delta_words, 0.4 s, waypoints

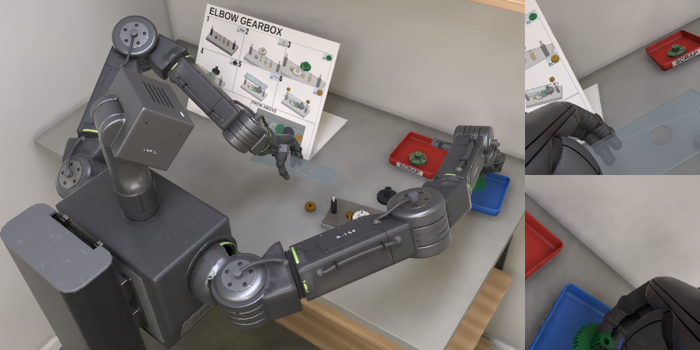R 405 999 1009, 1 100 0, 65 0 76, 8, tips 13 28 104, 20 50 106, 5 48 106, -8 33 52, -17 33 47. L -14 956 1029, 20 97 -10, -45 0 -90, 35, tips 12 -12 104, 19 -64 105, 6 -56 105, -9 -36 47, -18 -35 43. Base. Camera 1909, -6 69 73, 100 8 0

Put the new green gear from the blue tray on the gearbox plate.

R left 90 up 10 near 30 ccw 13 close 8t500511497i499494498m499494497r500500497l500501498 L right 0 tipaway 0 close 15t500489499i500506500m500506498r501501501l501501500 B500500500
